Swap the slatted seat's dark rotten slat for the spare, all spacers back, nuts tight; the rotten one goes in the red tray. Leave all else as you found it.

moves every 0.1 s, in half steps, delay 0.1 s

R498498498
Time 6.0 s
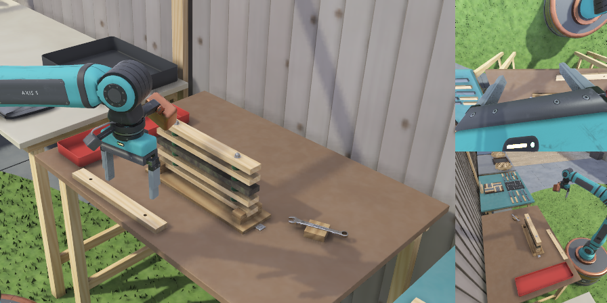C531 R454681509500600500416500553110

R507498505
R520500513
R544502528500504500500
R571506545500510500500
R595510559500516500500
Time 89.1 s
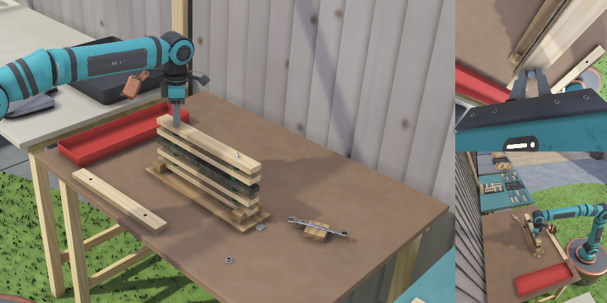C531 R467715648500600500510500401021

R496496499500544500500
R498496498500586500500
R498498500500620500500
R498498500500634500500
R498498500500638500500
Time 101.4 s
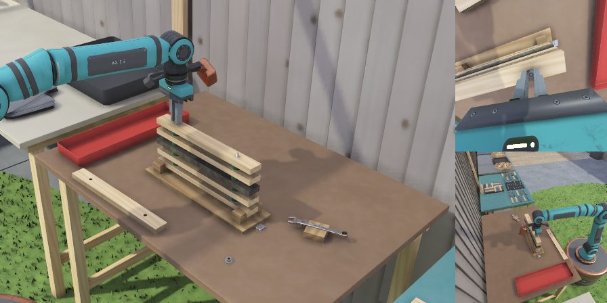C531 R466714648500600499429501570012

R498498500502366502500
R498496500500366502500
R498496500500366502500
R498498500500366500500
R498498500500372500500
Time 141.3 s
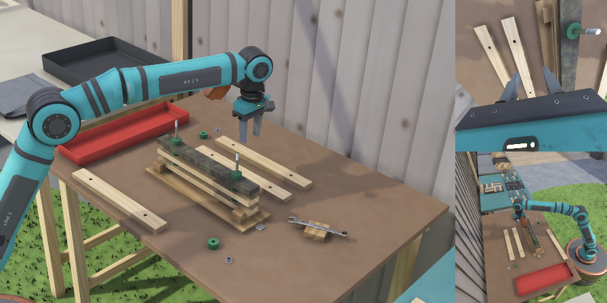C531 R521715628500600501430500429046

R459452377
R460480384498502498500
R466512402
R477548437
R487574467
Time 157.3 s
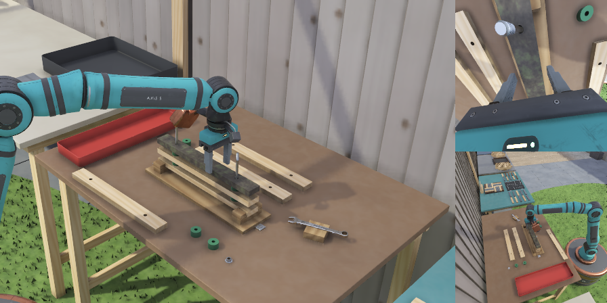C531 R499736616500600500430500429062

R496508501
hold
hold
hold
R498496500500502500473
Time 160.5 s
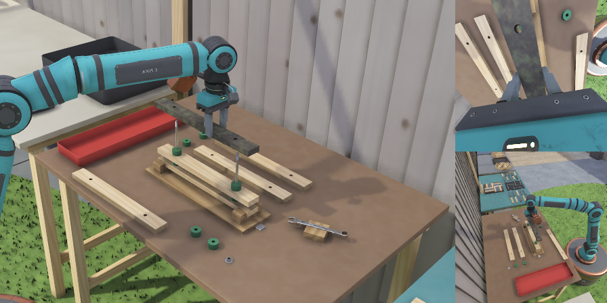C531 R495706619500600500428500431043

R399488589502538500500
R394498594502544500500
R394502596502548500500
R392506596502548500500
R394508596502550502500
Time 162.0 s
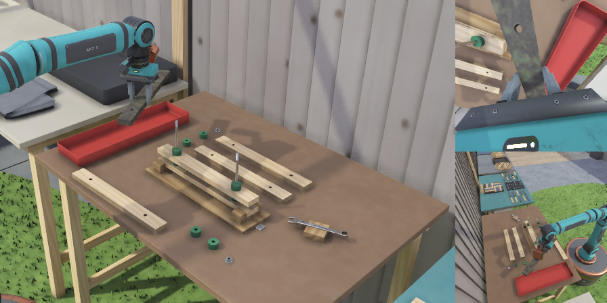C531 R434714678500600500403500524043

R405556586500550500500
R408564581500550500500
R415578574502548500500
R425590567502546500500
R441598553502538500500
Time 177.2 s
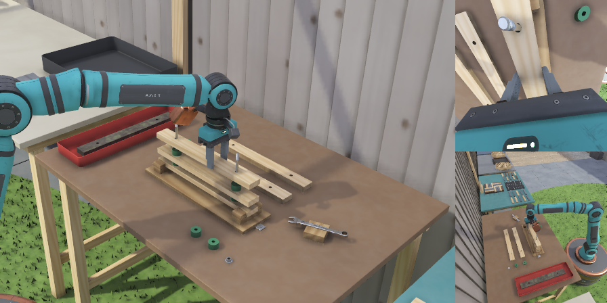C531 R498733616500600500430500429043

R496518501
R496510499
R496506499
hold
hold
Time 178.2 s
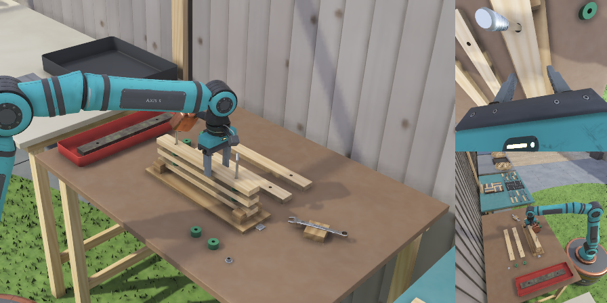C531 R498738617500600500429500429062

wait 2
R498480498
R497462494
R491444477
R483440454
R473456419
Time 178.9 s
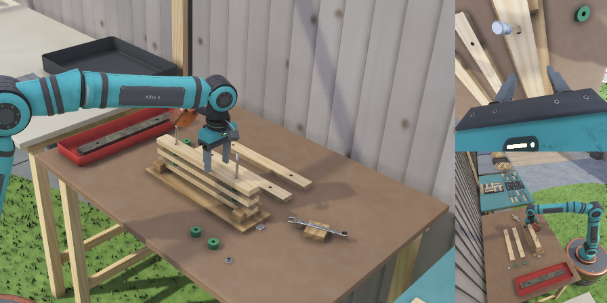C531 R497731614500600500430500429062

R462480390500500500484
R458508371
R457526367
R458546373
R462564384
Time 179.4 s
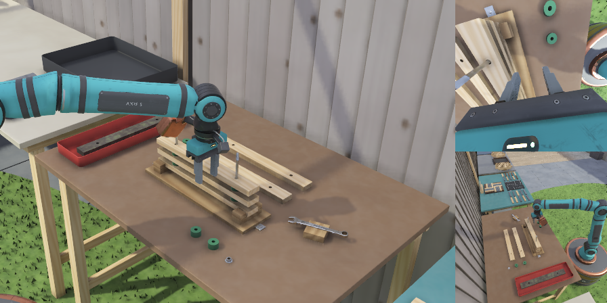C531 R490731592500600500430500429046

R469580405
R476588429
R484578458
R491560477
R495540491
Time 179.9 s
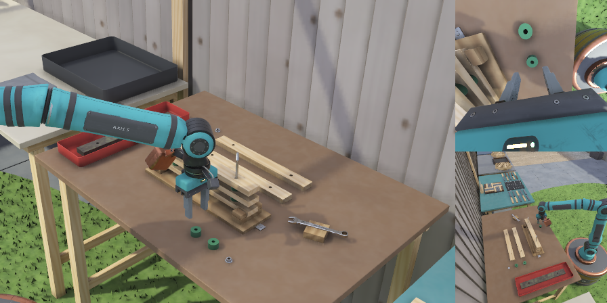C531 R485749576500600500430500429046

R495526497
R498514498
R498508500
hold
hold
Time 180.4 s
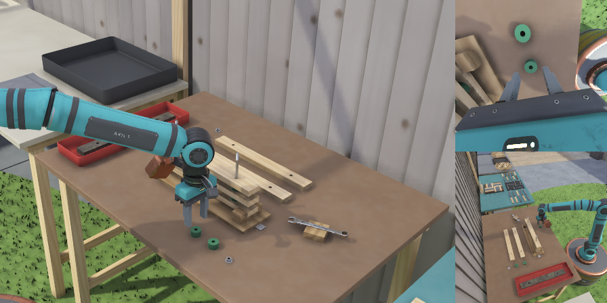C531 R485753575500600500430500429046

hold
hold
R498512498
R498528498
R498540498
R498540500
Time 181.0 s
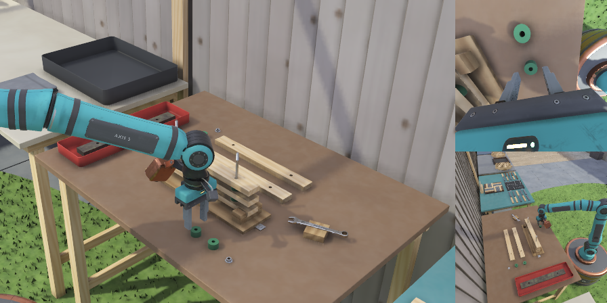C531 R485756575500600500430500429046

R500532500
R498522500
R498514500
R498508498
hold
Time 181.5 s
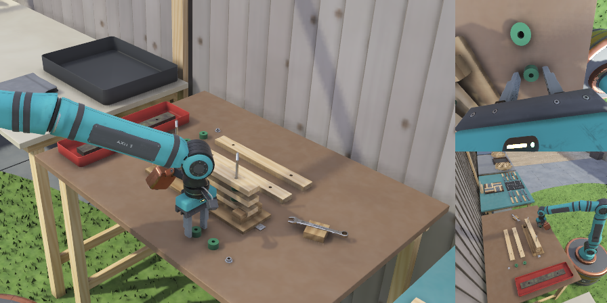C531 R485762575500600500430500429046

hold
R498498500
hold
hold
R498496500502500498474
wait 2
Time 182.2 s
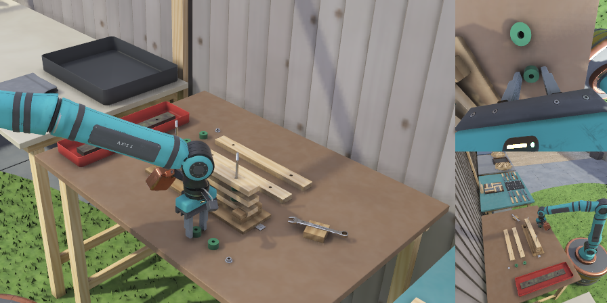C531 R485762575500600500430500429031

R498498498500500500500
R498490498
R498474498
R498448500
R498418502
R501394504
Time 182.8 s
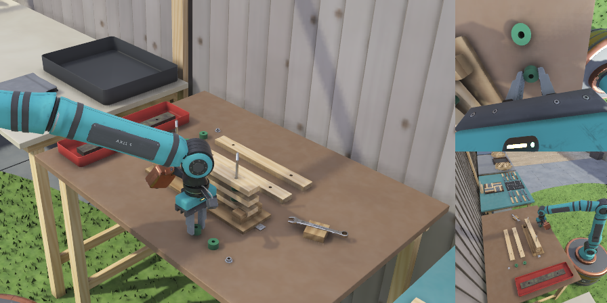C531 R485758575500600500430500429029

R505374505
R509366509
R514364514
R519366524
R526370531
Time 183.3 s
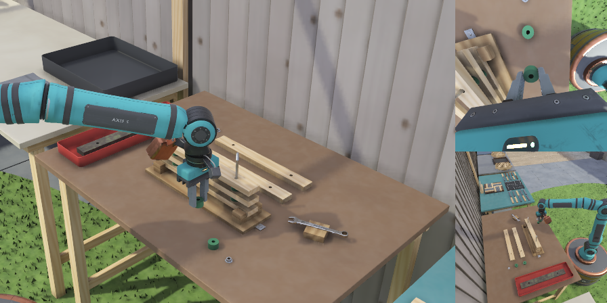C531 R487735577500600500430500429029

R538378541
R550388554
R564406568
R576430580
R581456586
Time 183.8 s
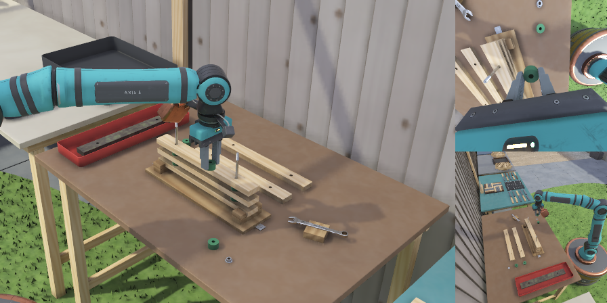C531 R497709587500600500429500429029

R578482582
R564500568
R545512548
R526514529
R512514516
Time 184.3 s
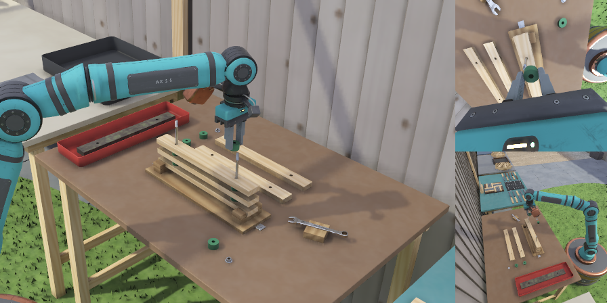C531 R510707600500600500429500429029

R503510508
R501510504
hold
hold
hold
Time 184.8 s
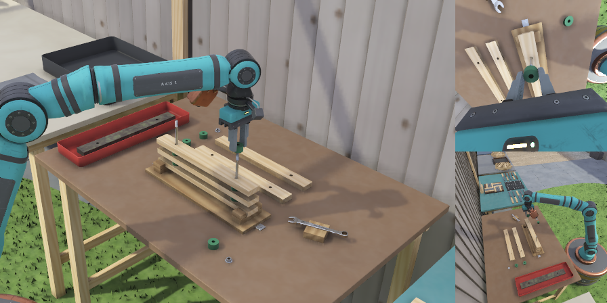C531 R512709602500600500429500429029

hold
R496504499
R496512499
R496518499
R498522500
R498534500
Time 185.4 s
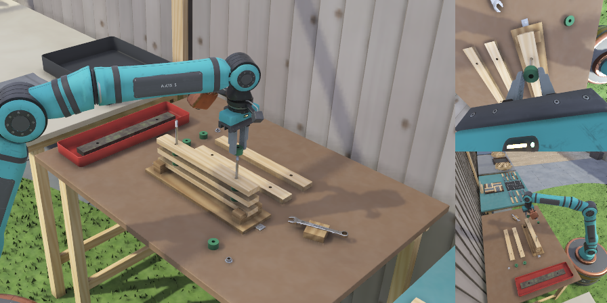C531 R512712602500600500430500429029

R498550500
R496566499
R496576499
R496570499
R498556500
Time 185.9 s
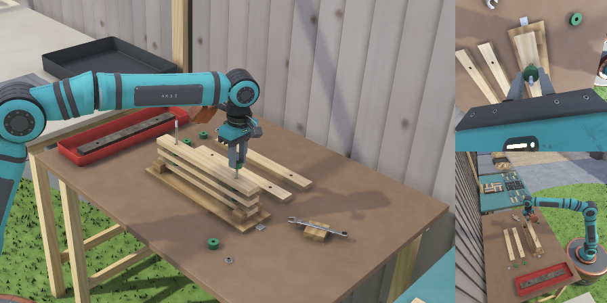C531 R512724602500600500430500429029

R498538500
R498524500
R496514499
R496508499
hold
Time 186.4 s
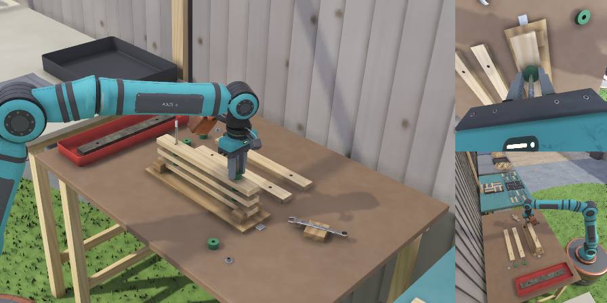C531 R512732603500600500430500429029

hold
hold
R498498500500500500518
hold
hold
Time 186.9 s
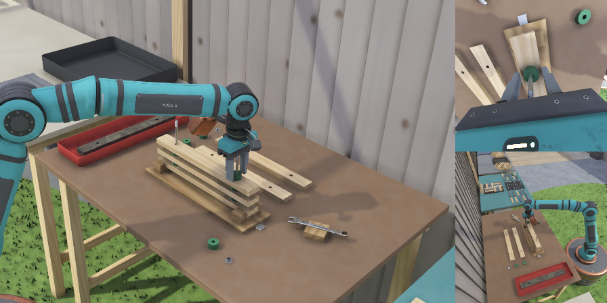C531 R512733603500600500430500429047

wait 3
R498480498
R498460498
R498428498
R498404500
R496392503
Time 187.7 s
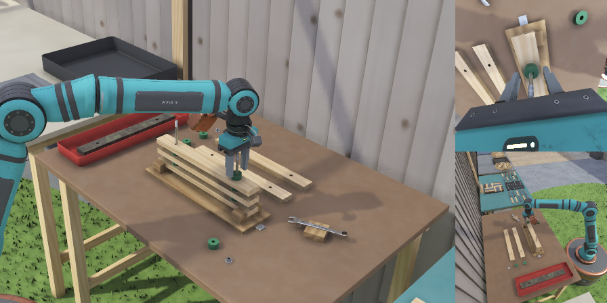C531 R512728602500600500430500429047

R493398509
R482428533
R470462561
R456496591
R448520608
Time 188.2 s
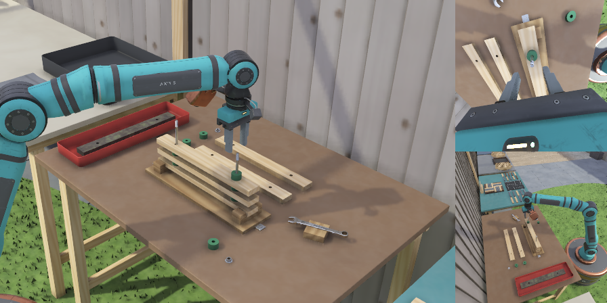C531 R510711607500600500430500429047

R444534617
R442542619
R442544619500500500500
R442546619
R444546619
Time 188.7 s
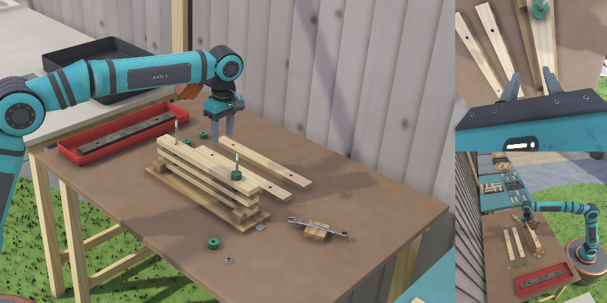C531 R500717630500600500429500429047

R444548619
R444546619
R442548619
R444548619
R444548619
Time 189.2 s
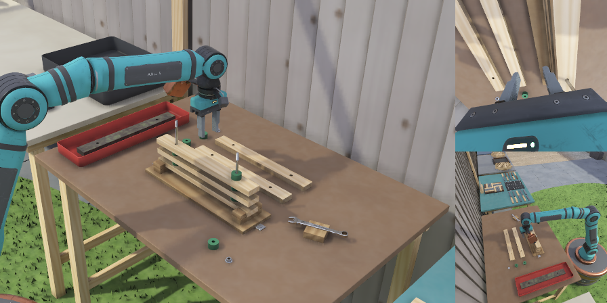C531 R489728655500600499429500429047

R444546619
R442546619
R444550619
R445552615
R450554604
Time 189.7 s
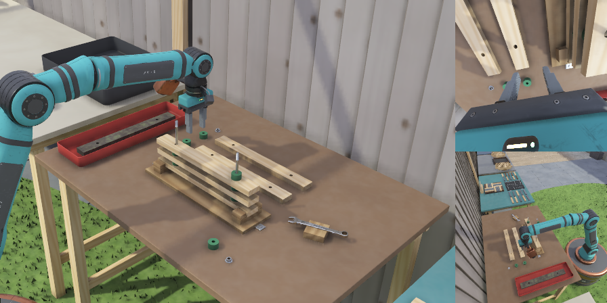C531 R478739683500600499429500429047

R456556589
R468548563
R480540541
R489528520
R493518509
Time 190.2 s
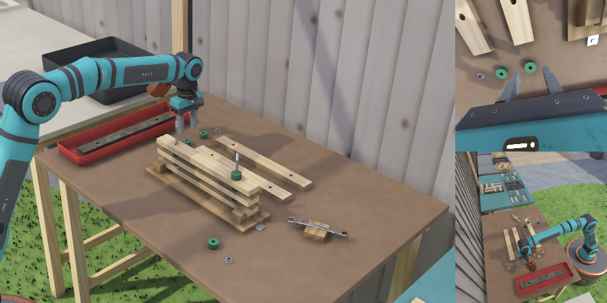C531 R471749698500600499429500429047

R496512503
R498508498
R498504498
hold
hold
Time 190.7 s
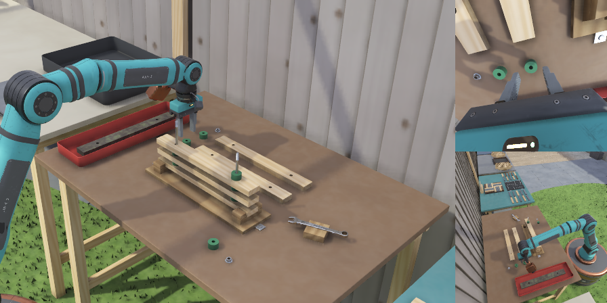C531 R471753699500600500429500429047

hold
R498512498
R500528498
R500540498
R500540500
R498532498
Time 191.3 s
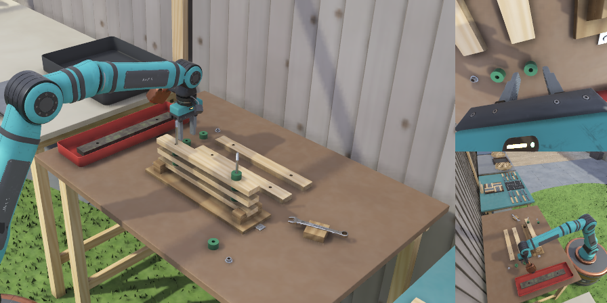C531 R471757699500600500429500429047

R498524498
R498514498
R498508500
hold
hold
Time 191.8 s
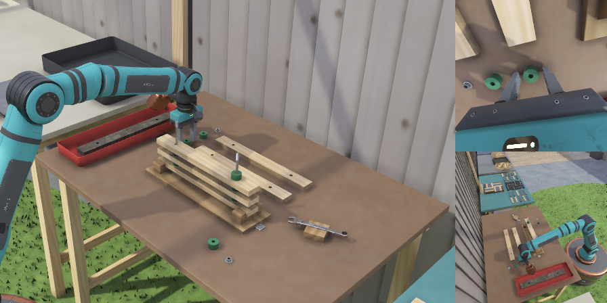C531 R471762699500600500429500429047

hold
hold
R498496498500500500473
hold
hold
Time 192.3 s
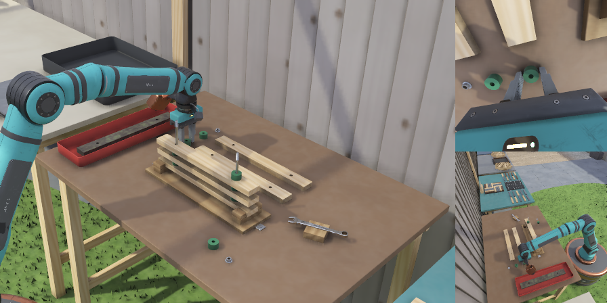C531 R471762699500600500429500429029

hold
R498488500
R498472500
R498442498
R497410494
R499382490
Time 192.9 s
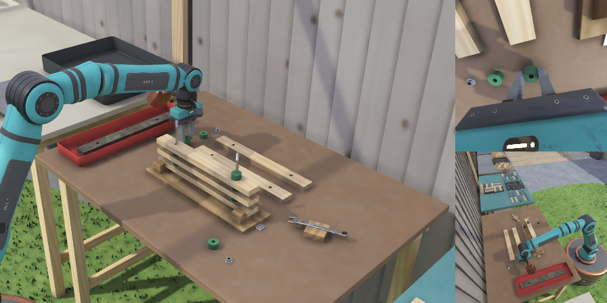C531 R471757699500600500429500429029

R498364484
R496356474
R495356462
R495362448
R493368434
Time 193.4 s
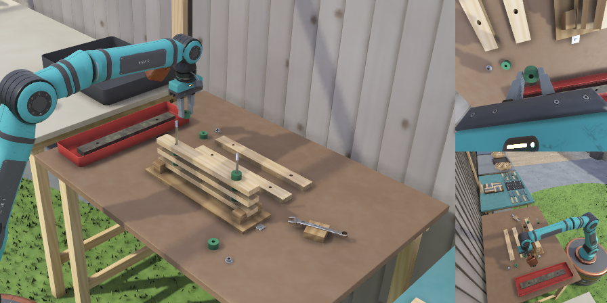C531 R470730694500600500429500429029

R492380414
R490398398
R489420380
R488444368
R487466364
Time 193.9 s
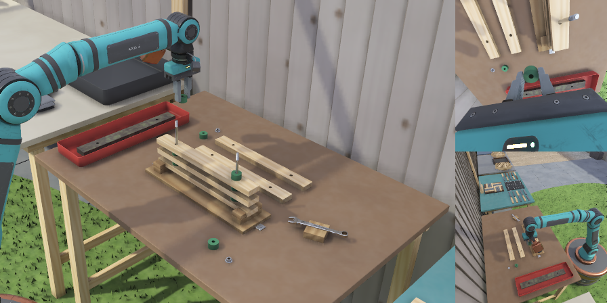C531 R469708675500600500429500429029

R487484366
R490500386
R490510415
R492514445
R496516468
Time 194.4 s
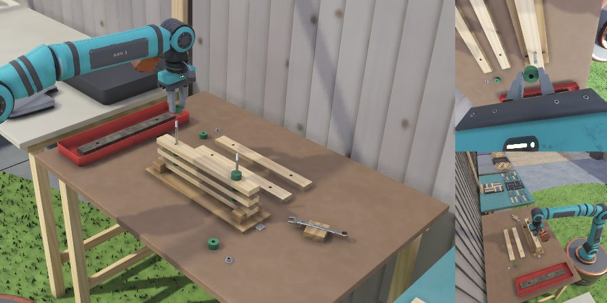C531 R467707651500600500429500429029

R496512484
R497508492
R497504496
hold
hold
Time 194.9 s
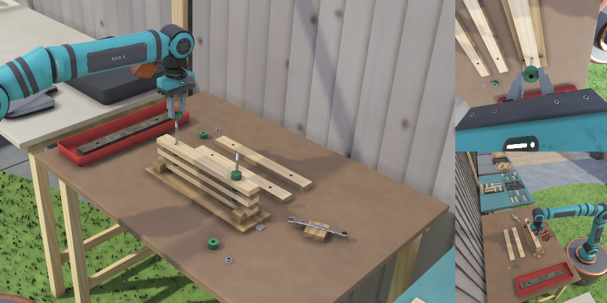C531 R467710648500600500429500429029

R496498501
hold
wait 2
R498504500
R498512500
R498518500
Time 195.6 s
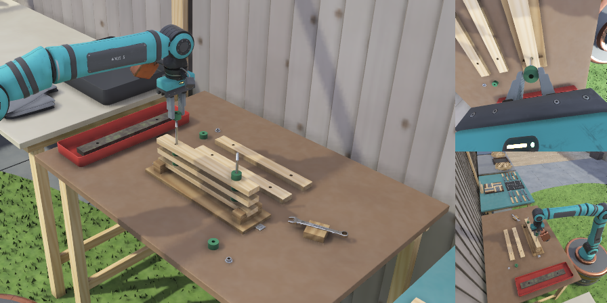C531 R466711648500600500429500429029

R498522498
R496534499
R496550499
R496568499
R498578498
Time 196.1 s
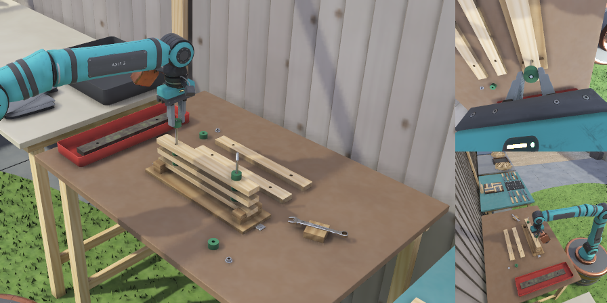C531 R466718648500600500429500429029

R498570498
R498556500
R498538500
R496526501
R498514498
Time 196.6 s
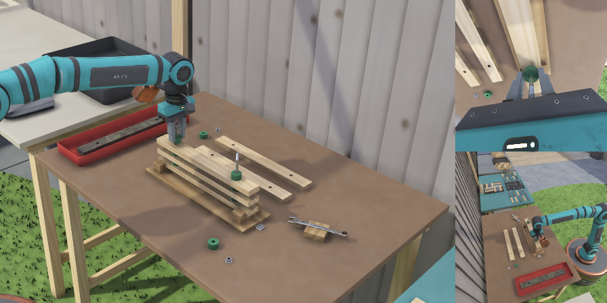C531 R466731648500600500429500429029

R498508498
hold
hold
hold
R496498501500500500518
hold
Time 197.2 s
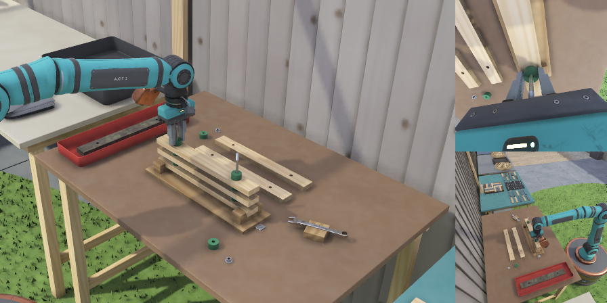C531 R466732648500600500429500429029

hold
hold
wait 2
R498480498
R498460498
R498428498
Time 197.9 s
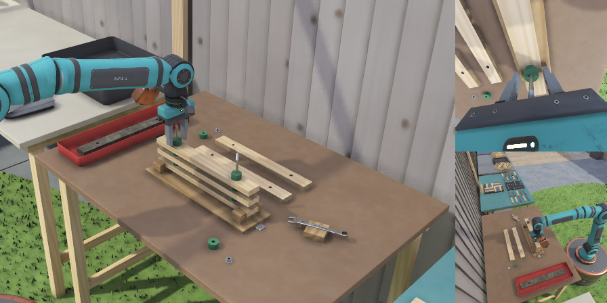C531 R466731648500600500429500429047

R498404500
R502390500
R510392499
R538422497
R572456494
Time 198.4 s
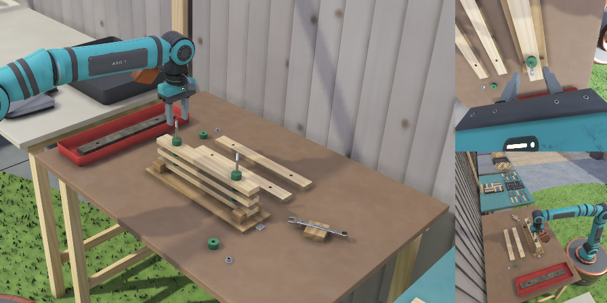C531 R467712648500600500429500429047

R604494492
R624520491500500500515
R628536490
R628546490500500498500
R624554491
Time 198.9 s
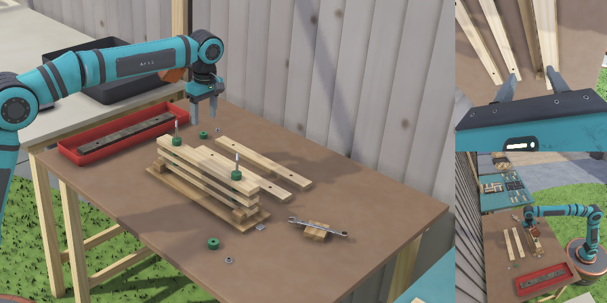C531 R490713647499600500429500429062

R622562489
R616572490
R610582491
R596594493
R582604493
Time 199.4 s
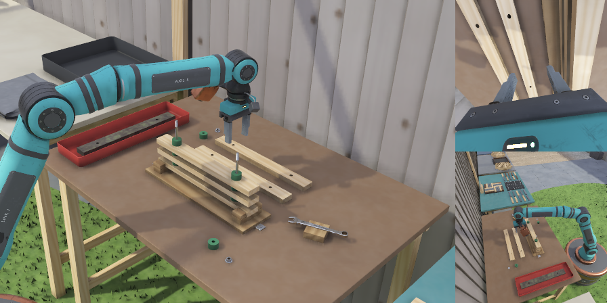C531 R514728645500600500429500429062

R560606496
R542600496
R522580497
R510560499
R502536500
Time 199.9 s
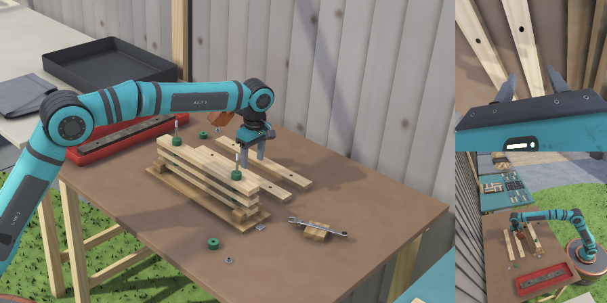C531 R526750644500600500429500429062

R500522500
R498512498
R498506498
R498502498
hold
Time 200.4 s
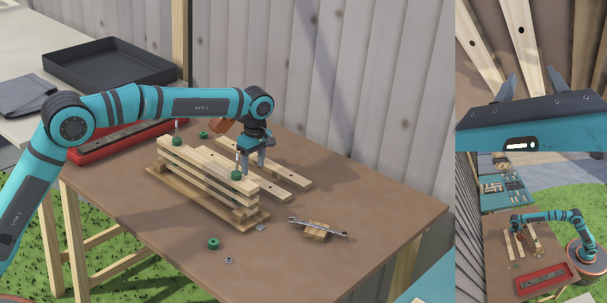C531 R526753644500600500429500429062

R498498500
hold
hold
R498512500
R498528500
R498540500
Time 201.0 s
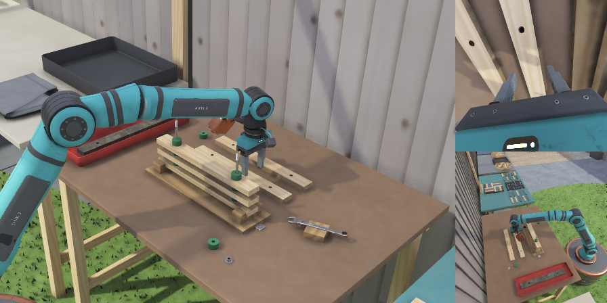C531 R526754644500600500429500429062

R496538501
R496530499
R496520499
R498514498
R498508500
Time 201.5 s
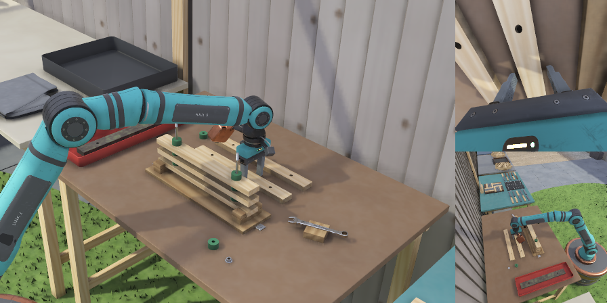C531 R526762644500600500429500429062

hold
hold
hold
R498496498500502500473
hold
hold
